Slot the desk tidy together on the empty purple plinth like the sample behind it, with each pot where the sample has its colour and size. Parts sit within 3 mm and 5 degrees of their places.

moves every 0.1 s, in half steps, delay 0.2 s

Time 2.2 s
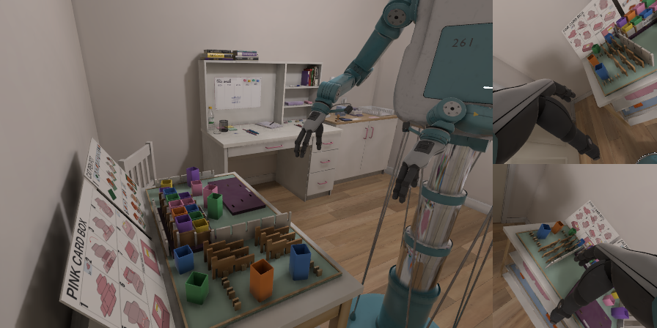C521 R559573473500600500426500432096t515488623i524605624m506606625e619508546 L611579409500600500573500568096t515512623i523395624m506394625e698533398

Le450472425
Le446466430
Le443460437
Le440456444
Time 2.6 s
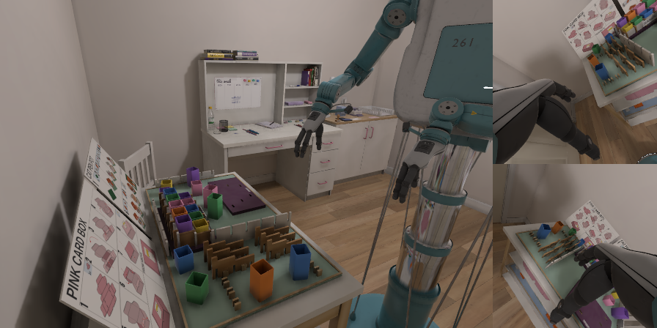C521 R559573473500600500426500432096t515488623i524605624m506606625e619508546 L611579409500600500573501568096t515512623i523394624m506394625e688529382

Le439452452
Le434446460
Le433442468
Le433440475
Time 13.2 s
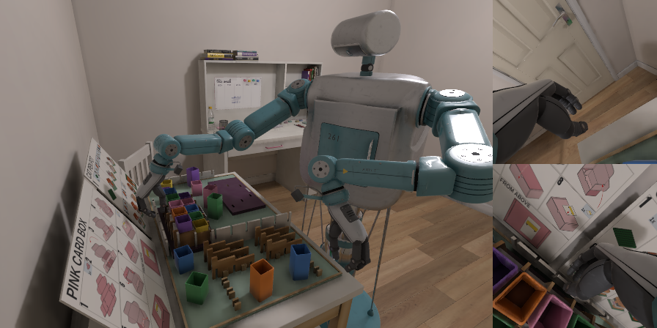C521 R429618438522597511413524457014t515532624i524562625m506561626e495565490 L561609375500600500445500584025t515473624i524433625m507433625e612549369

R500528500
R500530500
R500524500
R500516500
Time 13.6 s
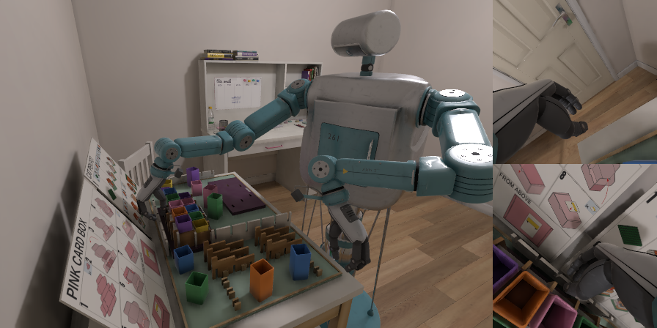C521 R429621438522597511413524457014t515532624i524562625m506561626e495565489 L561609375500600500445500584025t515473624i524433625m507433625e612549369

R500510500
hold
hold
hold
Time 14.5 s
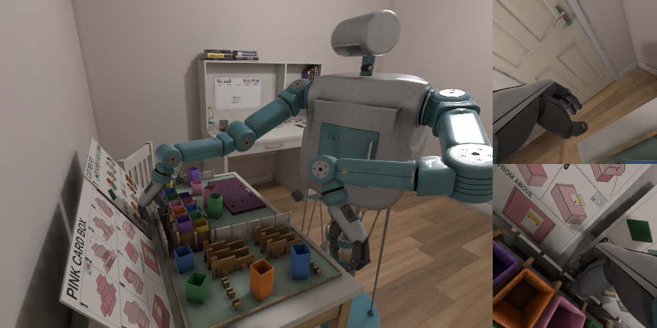C521 R429625438521597510413523457006t516536624i524559626m506557626e496566489 L561609375500600500445500584025t515473624i524433625m507433625e612549369

R503500501495500511500t500502499i499496499m500498499
Rt500508497m500496497
R501500502t501514496i499497498m500494497
R500488500t502515495i499495498m500493497
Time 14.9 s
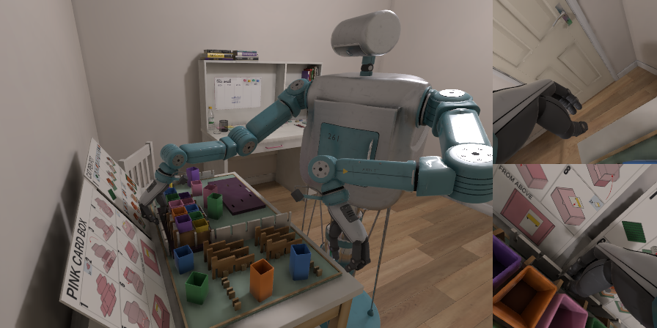C521 R429625438514599507412516456003t515536625i524554626m506555626e498572493 L561609375500600500445500584025t515473624i524433625m507433625e612549369

R500478500i498494497
R500472500i498493497
R500470500
R500458500
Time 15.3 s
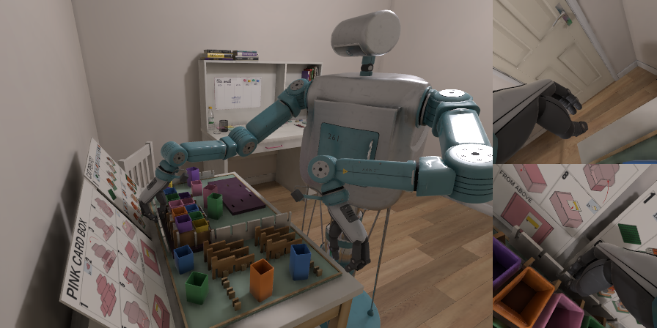C521 R429622438514599507412516456001t516539624i524555626m507555626e498572494 L561609375500600500445500584025t515473624i524433625m507433625e612549369

R500440500
R500414500
R510398501
R549410501498496501500
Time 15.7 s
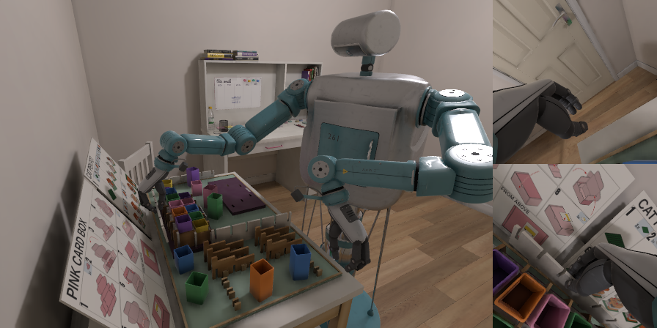C521 R429612438514599507412515456001t516539624i524555625m507555626e497571494 L561609375500600500445500584025t515473624i524433625m507433625e612549369

R590436502498494504500
R616466501498494504500
R626486502498494504500
R631498501498494504500
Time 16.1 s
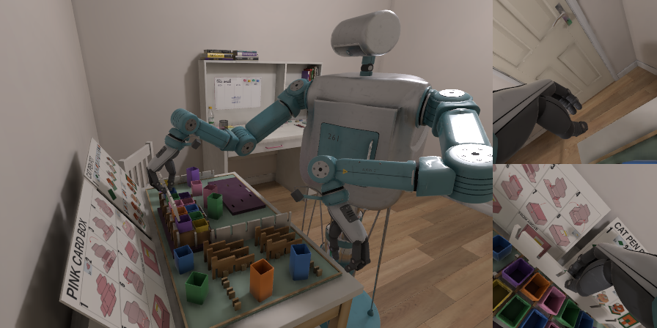C521 R441595438511599506412512454001t516539624i524555625m507555626e497573497 L561609375500600500445500584025t515473624i524433625m507433625e612549369

R631500501498492504500m499492496
R631500501497492502500
R631502501498492501500
R633502500499494503500
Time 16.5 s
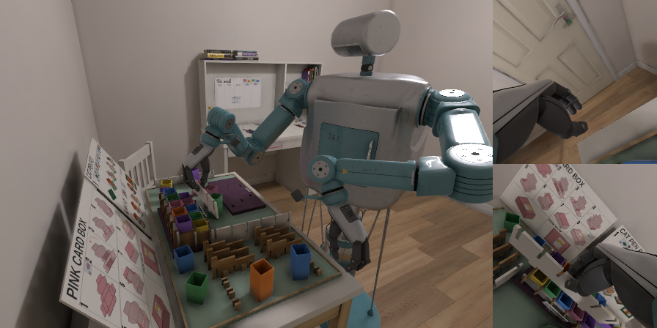C521 R468593439506600504414508449001t516539624i524555625m507555626e506585503 L561609375500600500445500584025t515473624i524433625m507433625e612549369

R630500500498494504500e517514518
R624500499496492505500e447468543
R614504501497492502500e399424539
R609514504498494501500e399406510
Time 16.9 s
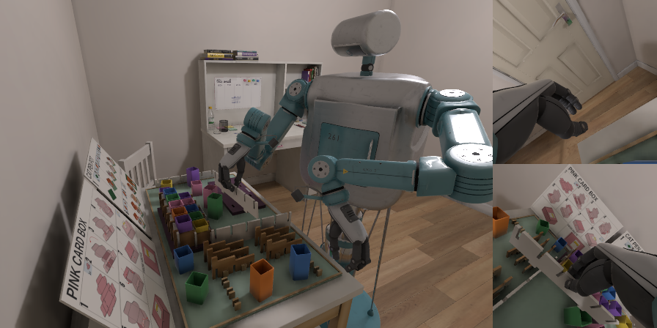C521 R495593438503600502417503445001t516539624i524555625m507554626e514592505 L561609375500600500445500584025t515473624i524433625m507433625e612549369

R610518503497496499500e419400473
R592522504499496498500e447420461
R557526505e481462472
R528522503502498499500e499494488
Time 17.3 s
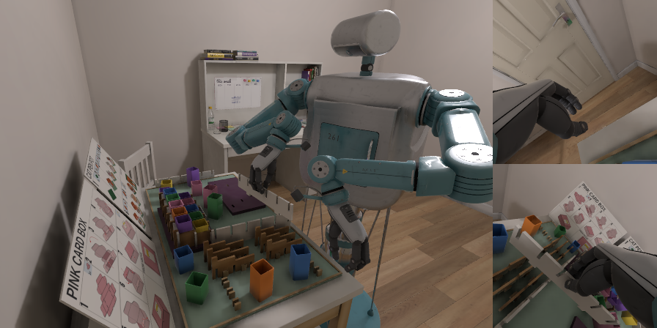C521 R518595439499600500419499441001t516539624i524555625m507554626e495575508 L561609375500600500445500584025t515473624i524433625m507433625e612549369

R512512499e502502496
Re500502500
R500500500499500498500
R500500500
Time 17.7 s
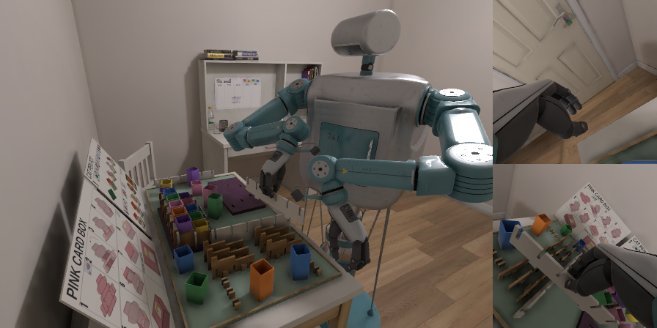C521 R524599439499600500420500440001t516539624i524555625m507554626e493570504 L561609375500600500445500584025t515473624i524433625m507433625e612549369

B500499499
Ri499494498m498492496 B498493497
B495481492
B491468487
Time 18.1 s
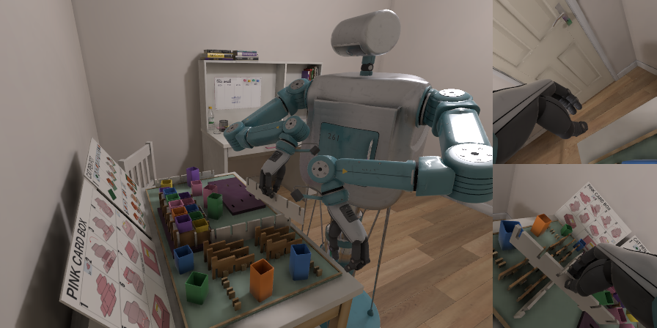C521 R523599440500600500420500440001t516539624i524555625m507554626e493570504 L561609375500600500445500584025t515473624i524433625m507433625e612549369

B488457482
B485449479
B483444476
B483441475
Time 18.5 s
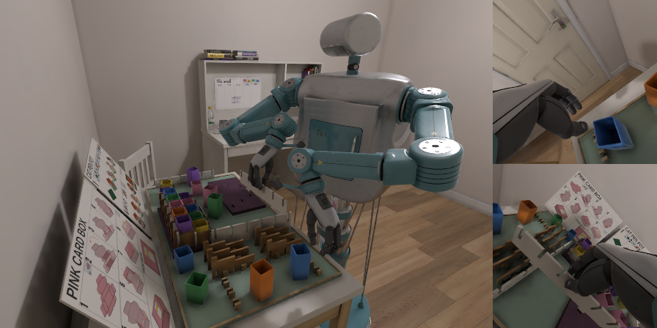C521 R513599457500600500417500444001t516539624i524555626m506554625e487570520 L548609391500600500449499586025t515473624i524433625m507433625e601549380

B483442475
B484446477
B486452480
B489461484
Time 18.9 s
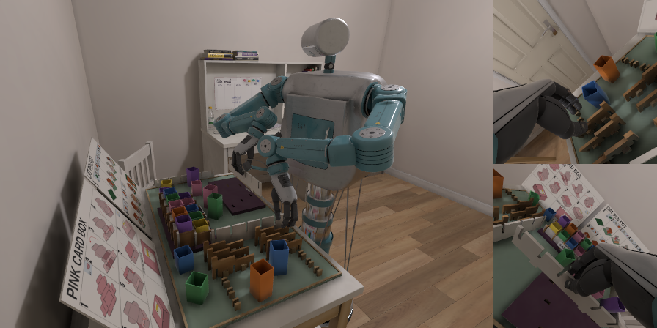C521 R498599489500600500413500451001t516539624i524555626m506554625e477570552 L527609420500600500456500590025t515473624i524433625m507433625e580549405

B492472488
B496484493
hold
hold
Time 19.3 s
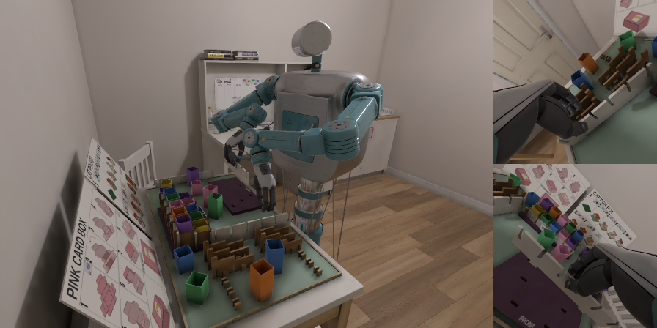C521 R490599508500600499411500455001t516539624i524555626m506554625e471570575 L516609438500600500460500592025t515473624i524433625m507433625e567549422

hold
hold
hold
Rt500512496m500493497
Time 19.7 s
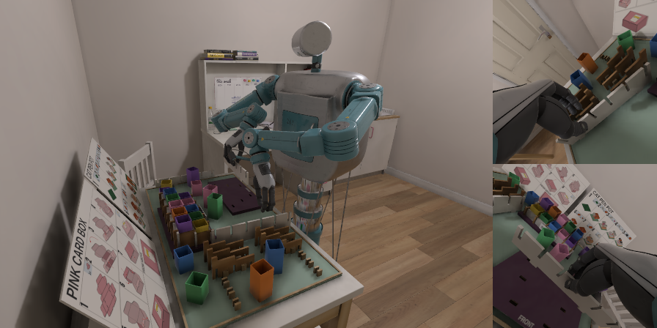C521 R490599508500600500411500455001t516539624i524555626m506554625e471570577 L516609438500600500460500592025t515473624i524433625m507433625e566549423

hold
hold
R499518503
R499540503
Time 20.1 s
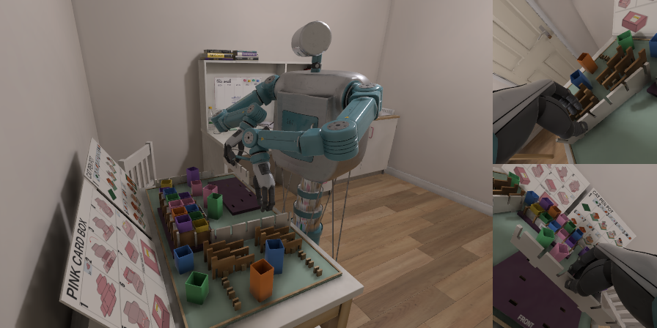C521 R490599508500600500411500455001t515539624i524555626m506554626e471570577 L516609438500600500460500592025t515473624i524433625m507433625e566549423

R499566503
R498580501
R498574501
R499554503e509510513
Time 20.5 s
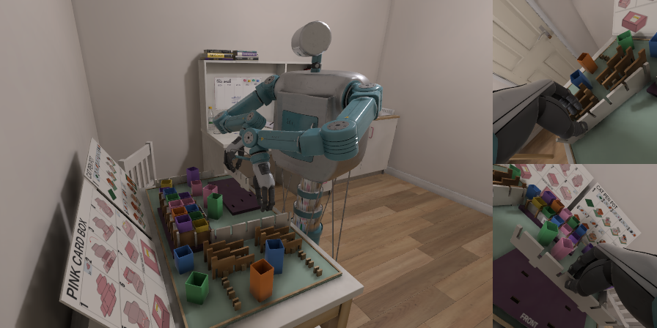C521 R490609508500600500411500455001t515539624i524555626m506554626e473573580 L516609438500600500460500592025t515473624i524433625m507433625e566549424

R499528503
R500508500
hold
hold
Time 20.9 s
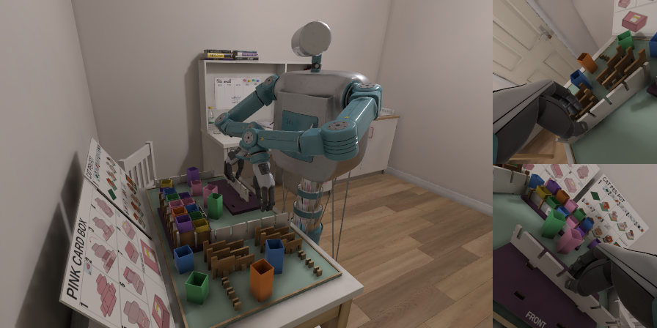C521 R490619509500600500411500455001t515539624i524555626m506554626e475576583 L516609438500600500460500592025t515473624i524433625m507433625e566549424

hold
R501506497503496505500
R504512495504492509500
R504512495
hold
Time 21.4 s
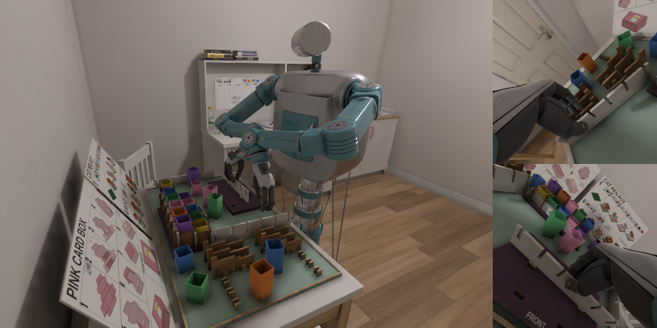C521 R490620508498600501412499453001t515539624i524555626m506554626e475576583 L516609438500600500460500592025t515473624i524433625m507433625e566549424

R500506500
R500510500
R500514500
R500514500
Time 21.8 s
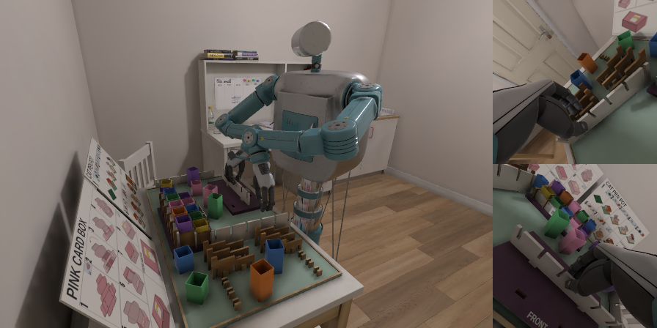C521 R490621508496600501413497452001t515539624i524555626m506554626e476577582 L516609438500600500460500592025t515473624i524433625m507433625e566549424

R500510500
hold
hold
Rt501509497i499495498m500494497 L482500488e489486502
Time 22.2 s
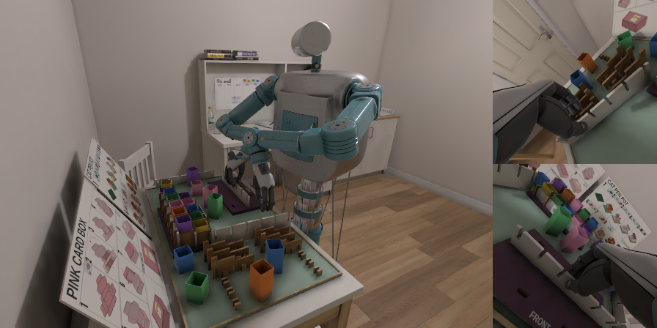C521 R490624508496600501413497452001t515539624i524555626m506554626e476578583 L516609438500600500460500592025t515473624i524433625m507433625e566549424

R500502500t500503499i500498499m500498499 L463502474e477472508
Rt500499500i500501500m500501500 L441504458e465462516
R500500500t500499500i500502500 L427508448e457472526
R500488500t500499500i500502500m500502500 L439518456e463492527
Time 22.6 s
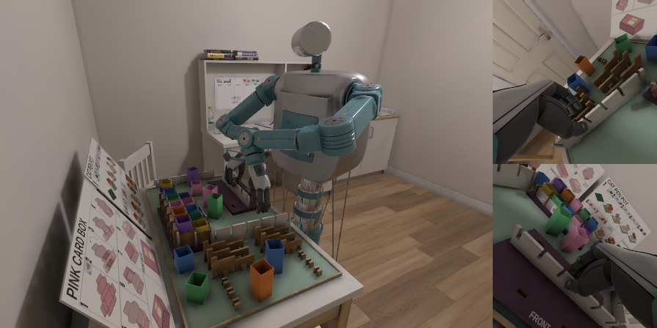C521 R490624508496600501413497452002t515538624i524555625m507555626e476578583 L511610434500600500460500592025t515473624i524433625m507433625e563546424

R498470501t500498500i500503500m500503500 L462524472498500501500
R497446502500498500500t500495500i500505500m500507500 L484518487
R489434505501492502500t500490500i500509500m500510500
R458446513502472499500t500492500
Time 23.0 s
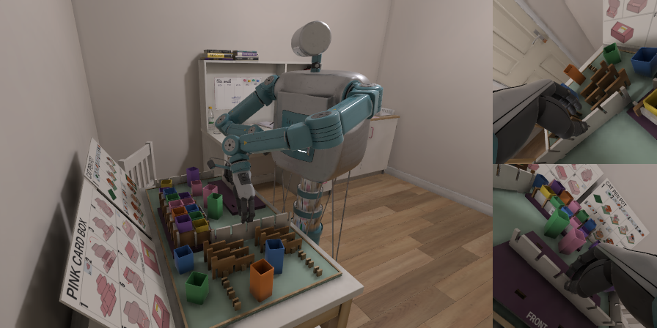C521 R490620508496600501413497451008t515535624i524559626m507558626e476577582 L500613426500600500460500592025t515473624i524433625m507433625e556544429

R426468526501452497500e459418600 L500500500
R407484534501442497500i499502500e470406624
R404492536501440497500m500500499e490410618
R405496535499440498500
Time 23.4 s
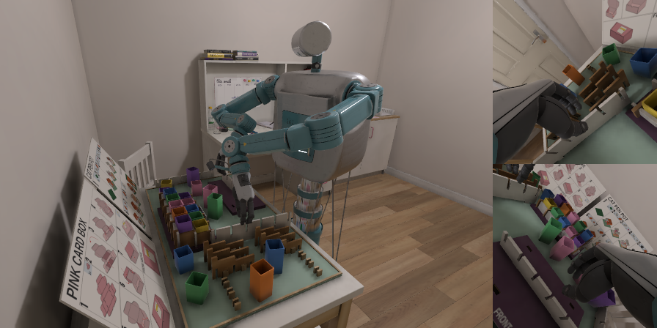C521 R479610512496600501427498432024t515527624i524567626m507567626e469566592 L500614426500600500460500592025t515473624i524433625m507433625e556544430

R405500535499440498500
R409502532501444497500
R416500530499448498500
R420500527499450498500
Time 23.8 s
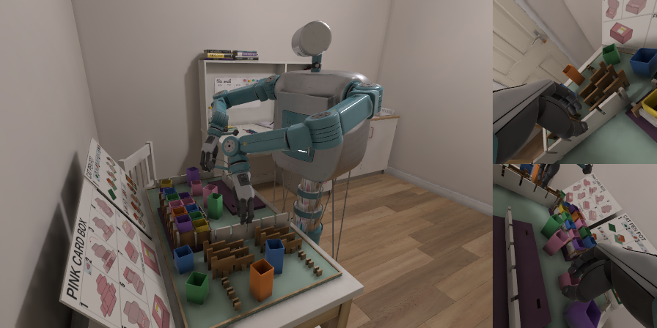C521 R460610519497600501462500407025t515527624i523567626m507566625e469550612 L500614426500600500460500592025t515473624i524433625m507433625e556544430

R420502527501450497500
R420504527502448499500
R415508528502444499500e482508455
R414516529500442500500
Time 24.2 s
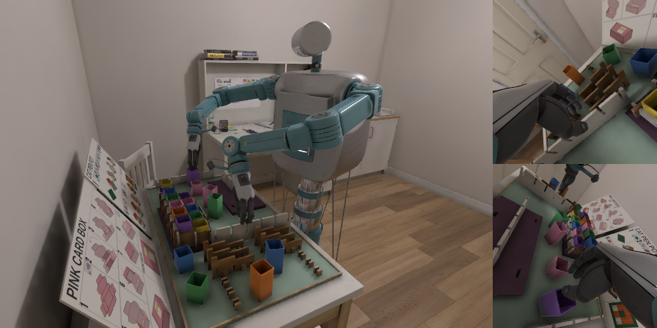C521 R442610525499600500497500400025t515527624i523567626m507566625e468544614 L500614426500600500460500592025t515473624i524433625m507433625e556544430

R421528526500448500500
R432540524500456500500
R456546517502470499500
R480544509503486501500
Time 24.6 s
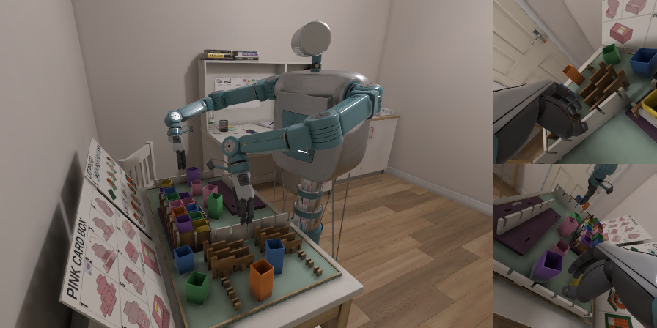C521 R425614531500600500535500406025t515527624i523567626m507566625e464548601 L500614426500600500460500592025t515473624i524433625m507433625e556544430

R492530506501496502500
R497512502
R498502501501500502500
hold
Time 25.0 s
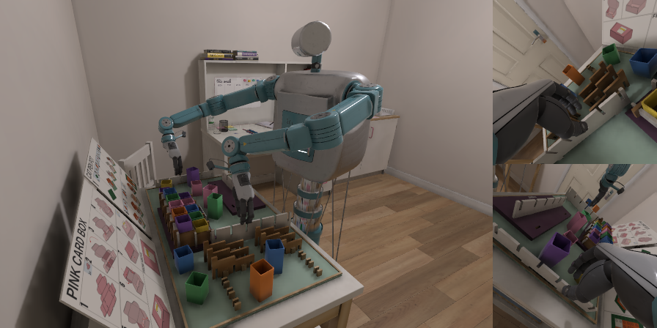C521 R421621532500600499544499410025t515527624i523567626m507566625e463553589 L500614426500600500460500592025t515473624i524433625m507433625e556544430

hold
R500500500
L500504500t500498500i500502500m500503500
L500522500t500495500i500505500m500505500
L500544500502500499500m500506500
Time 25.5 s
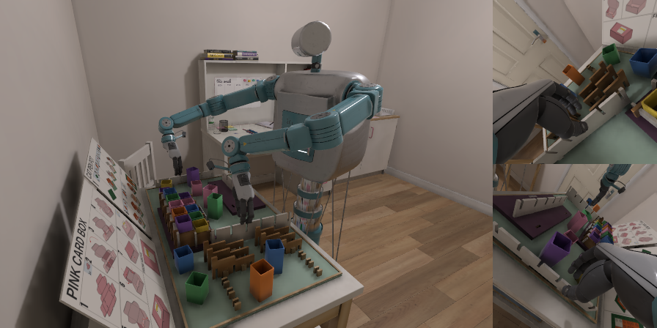C521 R421621532500600500544500410025t515527624i523567626m507566625e463553589 L500614426500600500460500592025t515473624i524433625m507433625e556544430

L500548500t500496500i500505500m500506500
L500540500t500496500i500505500m500506500
L498522501t500496500i500505500m500506500
L500508500t500496500i500505500m500506500
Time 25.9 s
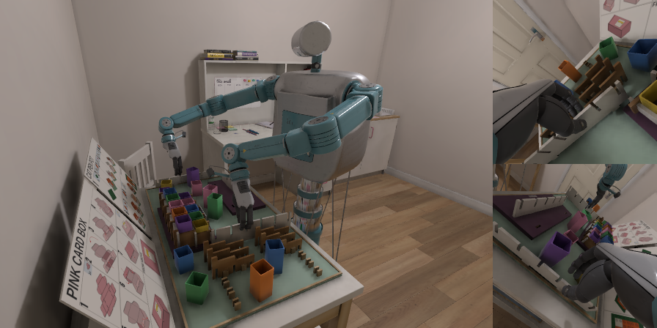C521 R421622532500600500544500410025t515527624i523567626m507566625e463553590 L500621426501600501460500592015t515469624i524438625m507439626e555548432

Lt500496500i500505500m500506500
Lt499495500i500505500
Lt500499500i500503500m499502499
Lt500494498i499502499m499504498
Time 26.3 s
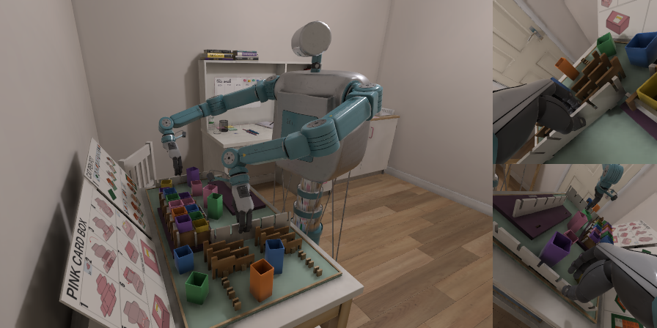C521 R421621532500600500544500410025t515527624i523567626m507566625e463553590 L500624426500600500460500592004t516465625i524444626m507446626e555550432

Lt501489496i498503498m499506497
L500498500t501485495i498504498m499507496
L500480500t501487495i499505498
L500456500t501487496i499506498m499508496
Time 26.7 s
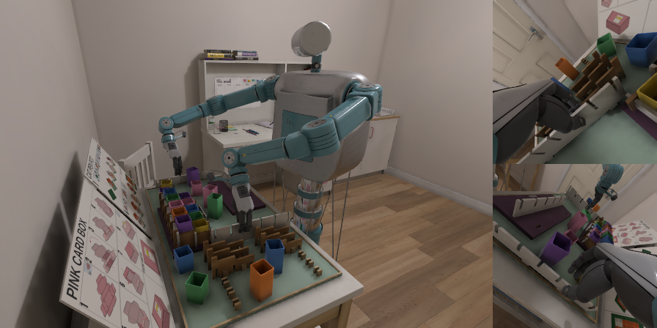C521 R421622532500600500544500410025t515527624i523567626m507566625e463553590 L500624426500600500460500592002t515464625i524446625m506447626e555550432

L500424500e505456482
L497400507500502500500e504442481
L486406541500520500500e493446493
L472430584501542497500e476446514
